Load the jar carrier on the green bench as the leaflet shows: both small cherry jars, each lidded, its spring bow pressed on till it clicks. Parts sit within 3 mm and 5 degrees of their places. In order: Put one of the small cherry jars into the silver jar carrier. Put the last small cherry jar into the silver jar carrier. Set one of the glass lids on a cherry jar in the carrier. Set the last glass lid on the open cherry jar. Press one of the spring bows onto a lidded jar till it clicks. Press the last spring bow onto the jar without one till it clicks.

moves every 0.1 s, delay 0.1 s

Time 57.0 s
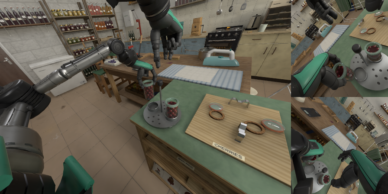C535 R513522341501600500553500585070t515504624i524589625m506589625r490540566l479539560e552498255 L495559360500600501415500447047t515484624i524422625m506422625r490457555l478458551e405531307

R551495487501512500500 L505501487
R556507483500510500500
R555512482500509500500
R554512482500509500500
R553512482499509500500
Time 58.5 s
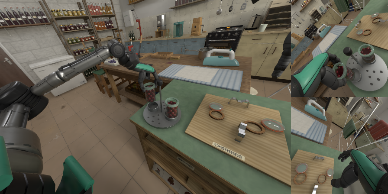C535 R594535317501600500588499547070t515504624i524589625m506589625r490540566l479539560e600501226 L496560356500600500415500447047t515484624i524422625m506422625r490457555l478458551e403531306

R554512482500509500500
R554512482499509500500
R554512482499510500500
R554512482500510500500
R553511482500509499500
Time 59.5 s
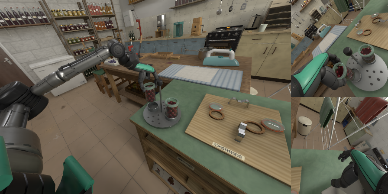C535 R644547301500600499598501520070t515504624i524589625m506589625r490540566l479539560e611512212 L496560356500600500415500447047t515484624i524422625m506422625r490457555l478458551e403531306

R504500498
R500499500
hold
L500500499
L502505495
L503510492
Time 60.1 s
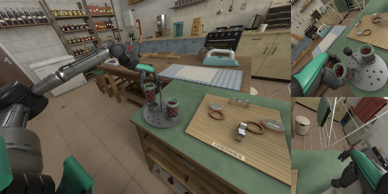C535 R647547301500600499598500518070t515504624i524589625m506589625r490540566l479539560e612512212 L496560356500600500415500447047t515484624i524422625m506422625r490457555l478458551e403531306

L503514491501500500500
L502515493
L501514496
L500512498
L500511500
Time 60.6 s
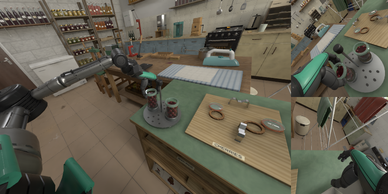C535 R646547301500600499598500518070t515504624i524589625m506589625r490540566l479539560e612512212 L498567353500600501415500447047t515484624i524422625m506422625r490457555l478458551e402533305

L500510500
hold
L500501499t501469491
hold
hold
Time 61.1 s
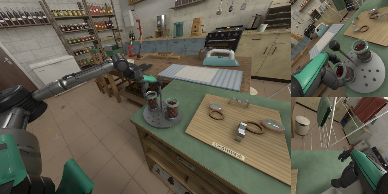C535 R646547301500600500598500518070t515504624i524589625m506589625r490540566l479539560e612512212 L498571353500600501415501447047t515484624i524423625m506422625r490457555l478458551e401534305

L500502500t501484497i499508499m500509498
Lt501500500i500500501m500501500
Lt500501500i500499500m500499500
Lt500501500i500498500m500498500
Lt500501500i500498499m500498500
L499500500t500502500i500497500m500497500
Lt500509500i500492500m500492500r500501504l500502503
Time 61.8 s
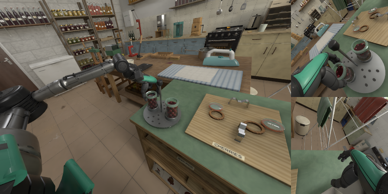C535 R646547301500600499598500518070t515504624i524589625m506589625r490540566l479539560e612512212 L498571353500600501415500447052t515486624i524420625m506420625r490457555l478458551e401534305

Lt500510500i500491500m500491500l500501503
Lt500507500i500494500m500494500r500502507l501502506
Lr500501504l501501503
hold
Lr500500502l500500502
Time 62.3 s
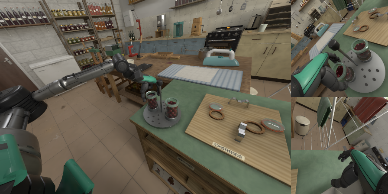C535 R646547301500600500598500518070t515504624i524589625m506589625r490540566l479539560e612512212 L498571353500600501415500447070t515496624i524411625m506411625r490459562l478460556e401534305

L500493499r500500502
L501482499r500500502
L504469496r500500502l500500502
L508459492500499500500r500500502
L513451489500497500500e512485510
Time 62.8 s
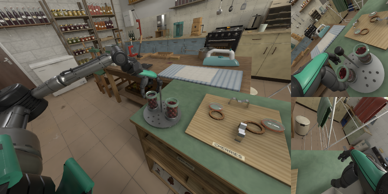C535 R646547301500600500598500518070t515504624i524589625m506589625r490540566l479539560e612512212 L499563352500600501415501447070t515496624i524411625m506411625r490460565l478460558e402533306

L517449486500497500500l501501501e517482512
L522451483500497500500e523480513
L529458481499496500500e528479515
L538473480499495500500e533480516
L546493480500495500500e536484516
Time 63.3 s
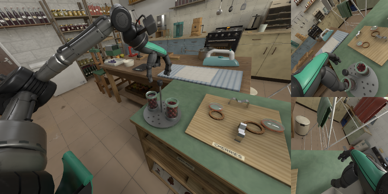C535 R647547301500600499598500518070t515504624i524589625m506589625r490540566l479539560e612512212 L510539344500600501419501441070t515496624i524411625m506411625r490460566l479461560e412524312

L550510480500496500500e538489515
L551518482500497500500e540492514
L550521482500497500500e541494512
L550521482500496499500e543495510
L550522482500496499500e545495508
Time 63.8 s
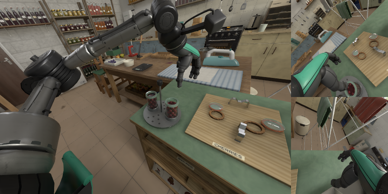C536 R646547301500600500598500518070t515504624i524589625m506589625r490540566l479539560e612512212 L536545335500600500423500436070t515496624i524411625m506411625r490460566l479461560e432518319

L550522483500497499500
L550522482500497500500
L549522482500496500500
L550522482501496499500e550501495
L550522483501496499500e550501491
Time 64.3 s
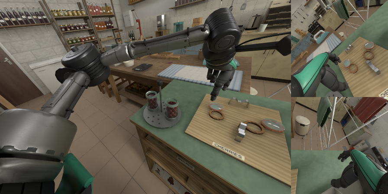C535 R646547301500600499598500518070t515504624i524589625m506589625r490540566l479539560e612512212 L561556326499600500428499431070t515496624i524411625m506411625r490460566l479461560e457517322

L550521482501497499500
L550521482500497499500
L550522483500497499500
L550522483500496499500e551510475
L548521483500496499500e548512472
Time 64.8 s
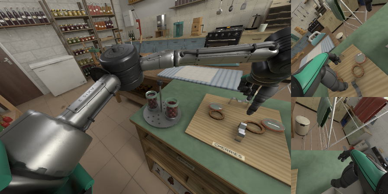C536 R646547301500600500598500518070t515504624i524589625m506589625r490540566l479539560e612512212 L587567318500600500432500427070t515496624i524411625m506411625r490460566l479461560e483520315

L545518484501497499500e544520471
L537517487501497500500e537522472
L528512491
L517507495500499499500
hold
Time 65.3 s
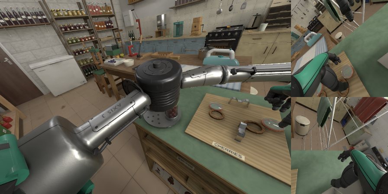C536 R646547300500600500598500518070t515504624i524589625m506589625r490540566l479539560e611512212 L607575311499600500436499423070t515496624i524411625m506411625r490460566l479461560e505528301

L501501500
hold
hold
hold
hold
L500499501
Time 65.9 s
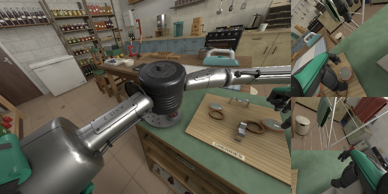C536 R646547300500600500598500518070t515504624i524589625m506589625r490540566l479539560e612512212 L608576311500600500436500423070t515496624i524411625m506411625r490460566l479461560e506529299

hold
hold
hold
L500506501
L500513502
L500520502
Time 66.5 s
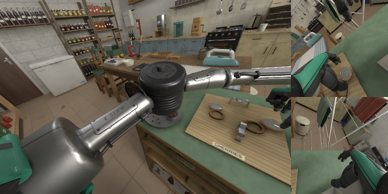C536 R646547301500600500598500518070t515504624i524589625m506589625r490540566l479539560e612512212 L608578312500600500436500423070t515496624i524411625m506411625r490460566l479461560e506529299

L500522502e500517501
L500520501e502517500
L500515500
L500508499
hold
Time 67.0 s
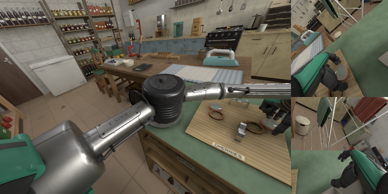C535 R647547301500600500598500518070t515504624i524589625m506589625r490540566l479539560e612512212 L608587312500600500436500423070t515496624i524411625m506411625r490460566l479461560e507536299

hold
Lt500496500i500503500m500503500
Lt500494500i500505500m500505500
Lt500494500i500505500
Lt500495500i500505500m500505500
Lt500495500i500505500m500505500
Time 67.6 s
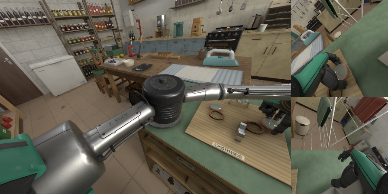C535 R646547301500600500598500518070t515504624i524589625m506589625r490540566l479539560e612512212 L608588312500600500436500423060t515490624i524416625m506416625r490460566l479461560e507536299

Lt500495500i500505500m500505500
Lt500496500i500505500m500505500
Lt500501500i500505500m500501500
Lt500494500i500502500m500503499l500500499
Lt501487499i499504500m500505499r500500497l500500498
L499498500t501480497i499506499m500508498l501500497
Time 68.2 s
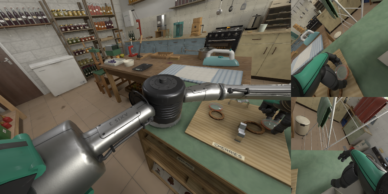C535 R646547301500600500598500518070t515504624i524589625m506589625r490540566l479539560e612512212 L608588312500600500436500423052t515488624i524422626m506420626r490460566l479461560e507536299

L498489501i499507499r500500497
R499498500 L495479502i499510499m500510498r500500497l501499497
R498489500 L484472505500501500500r500500497
R494483503 L470471509500502500500l500500498
R481489510 L458471514500502500500t501482498r500500497l500500498e461484533
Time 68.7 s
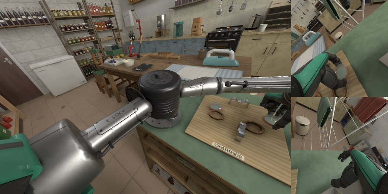C535 R646546301500600500598500518070t515504624i524589625m506589625r490540566l479539560e611512212 L605581313500600500435500424050t515485624i524421626m506421625r490460561l479460555e504533302

R468501518500500499500 L452474517500503501500e456484532
R460513524 L450476517500503501500r500499497l500499498
R459519525 L450477517500504501500
R458521525 L451476516499504501500
R457521525 L451476516499503501500t501481497r499499499l500499499e452492516
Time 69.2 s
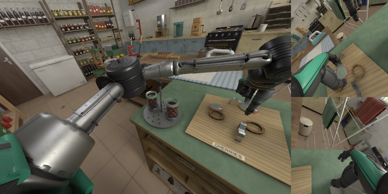C535 R631547309501600500598499518070t515504624i524589625m506589625r490540566l479539560e608511220 L582568320501600501432501427050t515486625i524422626m506421625r490459558l479460553e481527318

R457522525 L450476516499503501500e450493513
R457522525 L450476517500503501500e450492509
R457522525 L450477517500503501500r500499499l500499499
R457520525501500500500 L451475517500503500500
R457522524 L450476516499504500500
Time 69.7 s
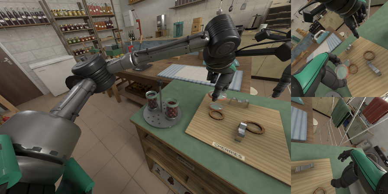C535 R609559322501600499598499518070t515504624i524589625m506589625r490540566l479539560e601513234 L557556328500600501428501431049t515486625i524422626m506421625r490458557l478459552e456524323

R457522525 L450477516499504501500
R458521525 L450477516500503501500
R458521525 L451476517500503501500e457498491
R461520523 L451476517499503501500e460498489
R465517520 L451476517499503501500e460500487
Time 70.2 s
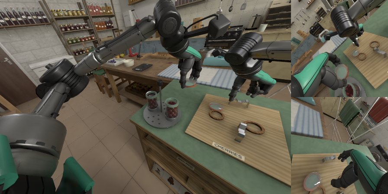C535 R587570335501600500598499518070t515504624i524589625m506589625r490540566l479539560e589518249 L532544336500600501424501435049t515486625i524422626m506421625r490458556l478458551e432524321

R473513515501500500500 L450479518500504500500
R480509511 L451482521500504500500
R490505506 L453491527500503501500
L455497532500503501500
L458504536500503501500
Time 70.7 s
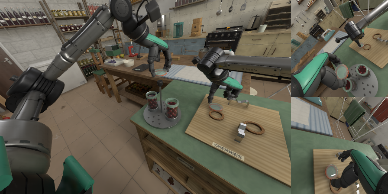C535 R575577342501600500598499518070t515504624i524589625m506589625r490540566l479539560e578523257 L507536346500600500420500440049t515486625i524422626m506421625r490458556l478458551e415526314

L460509536500503500500
L466516532500503500500
L472522526500503500500
L484524515
L494521505500501501500
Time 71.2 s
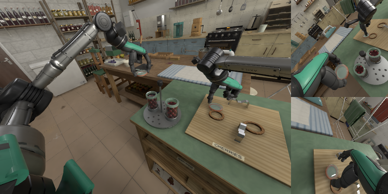C535 R575577342501600500598499518070t515504624i524589625m506589625r490540566l479539560e578523257 L488542363500600500417500445049t515486625i524422626m506421625r490458556l478458551e406531308

L500512500
L501504499501501500500
hold
hold
hold
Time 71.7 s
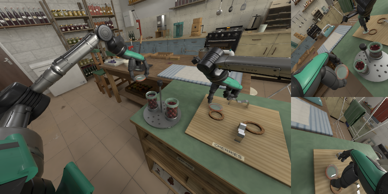C535 R575577342501600500598499518070t515504624i524589625m506589625r490540566l479539560e578522257 L486548364500600501416500446049t515486625i524422626m506421625r490458556l478458551e403533307

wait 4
R499505499500502500500
R498511499500505500500
R497518500500507500500 L500500499
R498520500500507501500
R498520500
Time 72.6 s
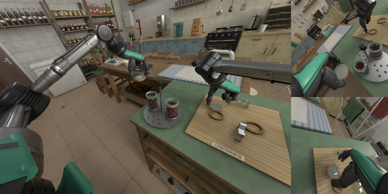C535 R574581342500600500599499512070t515504624i524589625m506589625r490540566l479539560e577525258 L486548364500600501416500446049t515486625i524422626m506421625r490458556l478458551e403533307

R500515499500502500500
R500509499
hold
hold
hold
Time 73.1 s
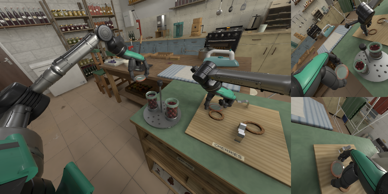C535 R574588342500600500600500508070t515504624i524589625m506589625r490540566l479539560e575528259 L486548364500600501416500446049t515486625i524422626m506421625r490458556l478458551e403533307

Rt500505500i500495500m500495500
hold
Rm500495500
Rt500504500i500495500m500495500
Rt500504500i500495500m500495500
Rt500504500i500495500m500495500
Rt500504500i500495500m500495500
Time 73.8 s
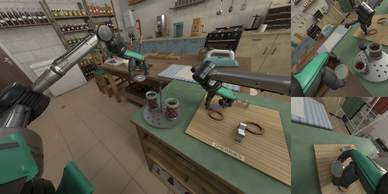C535 R574588342500600500600500508056t515511624i524582625m506581625r490540566l479539560e575528259 L486548364500600501416500446049t515486625i524422626m506421625r490458556l478458551e403533307

Rt500504500i500499500m500498500
Rt500503500i499498500
Rt500510499i499496499m500496498r500500498l500501498
Rt501516498i499492499m500492498r500500497l500500497
Rt501517498i499491499m500491498
R499494500t501518497i499490499m500490498r500500497l501500497
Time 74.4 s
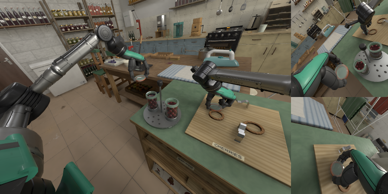C535 R574588342500600500600500508050t515514624i524579625m506579625r490540564l479539557e575528259 L486548364500600501416500446049t515486625i524422626m506421625r490458556l478458551e403533307

R498484500500499500500r500500497
R490475498500493500500l501501498
R479471495500485500500r500500497l500500498
R468470493500478500500
R461472492500473500500r500500497l500500498e512484490
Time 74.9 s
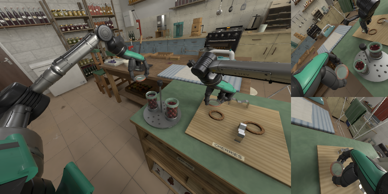C535 R568578341500600500598500522049t516514624i524578625m506578625r491540560l479540554e577523258 L486548364500600501416500446049t515486625i524422626m506421625r490458556l478458551e403533307

R457475492500470500500
R456477492500470500500
R456476492500470501500r499501499l500501499
R456476491499470501500 Lt500481497m500508499
R458477492499471500500
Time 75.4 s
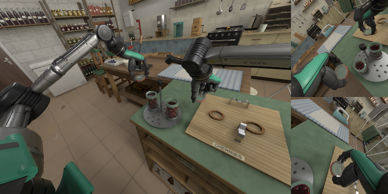C535 R546565337500600501573499568049t516514624i524578625m506578625r490540558l479540552e582515253 L486547364500600501416500446049t515486625i524422626m506421625r490458556l478458551e403533307

R461479493500473500500t500518497r500501499l500501499
R468482494500477501500
R476486495500483501500
R485491497500490501500r500502499
Lt503482497m500509498
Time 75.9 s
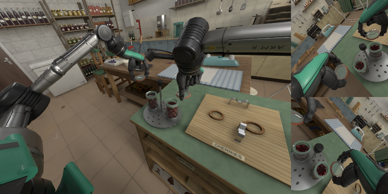C535 R530556333501600501541499591049t515514624i524578625m506578625r490541556l478541551e582512251 L486548364500600501416500446050t514486624i524422626m506421626r490458556l478458551e403533307

R498499499500499500500
hold
hold
R493504501501500501500
R486509501
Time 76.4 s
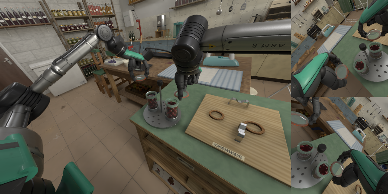C535 R529556333500600501539499592049t515514624i524578625m506578625r490543556l478541551e582511251 L486547364500600501416500446050t515485624i524422626m506421626r490458556l478458551e403533307

R480514501501500501500
R479514502502500501500
R485513501
R494511500501500501500
R499510500
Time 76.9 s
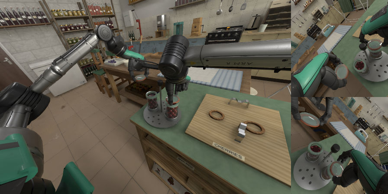C535 R520562334499600503539498592049t515514624i524578625m506578625r490543556l478541551e578514255 L486548364500600501416500446050t515485624i524422626m506421626r490458556l478458551e404533307

R500509500
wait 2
R500501499
hold
Rt501513498i500493499m500493499
Rt500504500i500498500m500498500
Rt500499500i500501500m500501500
Rt500499500m500501500
Rt500498500i500502500m500502500
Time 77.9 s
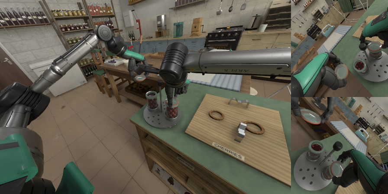C535 R520565334498600503539498592051t515513624i524579625m506579625r490543556l478541551e578515255 L486548364500600501416500446050t515485624i524422626m506421626r490458556l478458551e403533307

Rt500498500i500502500m500502500
Rt500495500i500506500m500506500r500499501l500499501 Lt500482497i500509498
Rt500493500i500508500m500509500r500499502l501498503
Rm500507500r500498506l500498505
Rr500499504
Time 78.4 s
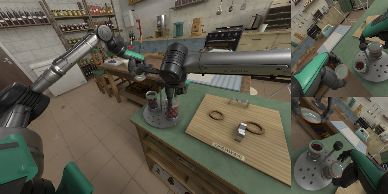C535 R520566334498600503539498592062t515508624i524585625m506585625r490542557l478540552e578515255 L486547364500600501416500446049t515485624i524422625m506421626r490458556l478458551e403533307

Rr500497504
Rr500498503l501500502
R500498500r500499503
R501490499r500500502l501500502
R505482498499501499500l500500502 L501500500
